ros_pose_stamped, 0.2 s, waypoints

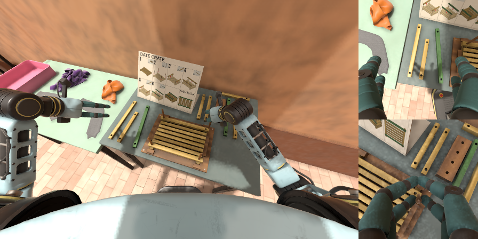R 474 -162 978, 52 11 -84, 22 -98 1, 0, tips 19 -6 130, 19 6 130, -19 11 131, -19 -10 131. L 432 360 1082, 57 -8 -82, -15 -99 0, 112, tips 19 66 131, 19 -66 131, -19 -66 131, -19 66 131. Base. Head 0 57. Camera 122 1 1488, 54 0 -84, 0 -100 0
right_pose: {position: {x: 0.4740, y: -0.1618, z: 0.9779}, orientation: {x: -0.954, y: -0.108, z: -0.278, w: 0.027}}
right_gripper: {position: 0.0000}
right_thumb: {thumb_x: 0.0186, thumb_y: -0.0057, thumb_z: 0.1303}
right_index: {index_x: 0.0186, index_y: 0.0063, index_z: 0.1303}
right_middle: {middle_x: -0.0186, middle_y: 0.0110, middle_z: 0.1313}
right_ring: {ring_x: -0.0186, ring_y: -0.0103, ring_z: 0.1311}
left_pose: {position: {x: 0.4317, y: 0.3603, z: 1.0817}, orientation: {x: 0.951, y: -0.072, z: 0.299, w: 0.022}}
left_gripper: {position: 0.1117}
left_thumb: {thumb_x: 0.0186, thumb_y: 0.0660, thumb_z: 0.1311}
left_index: {index_x: 0.0186, index_y: -0.0661, index_z: 0.1310}
left_middle: {middle_x: -0.0186, middle_y: -0.0661, middle_z: 0.1310}
left_ring: {ring_x: -0.0186, ring_y: 0.0660, ring_z: 0.1311}
base: {forward: 0.0000, left: 0.0000, turn_left: 0.000}
head: {pan: -0.001, tilt: 1.001}

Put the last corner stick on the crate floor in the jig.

right_pose: {position: {x: 0.4760, y: -0.1513, z: 0.9715}, orientation: {x: -0.954, y: -0.108, z: -0.277, w: 0.027}}
right_thumb: {thumb_x: 0.0186, thumb_y: -0.0016, thumb_z: 0.1284}
right_index: {index_x: 0.0186, index_y: -0.0013, index_z: 0.1267}
right_middle: {middle_x: -0.0186, middle_y: -0.0006, middle_z: 0.1265}
right_ring: {ring_x: -0.0186, ring_y: 0.0004, ring_z: 0.1268}
left_thumb: {thumb_x: 0.0186, thumb_y: 0.0661, thumb_z: 0.1310}
left_index: {index_x: 0.0186, index_y: -0.0662, index_z: 0.1310}
left_ring: {ring_x: -0.0186, ring_y: 0.0662, ring_z: 0.1310}
base: {forward: 0.0000, left: 0.0001, turn_left: 0.000}
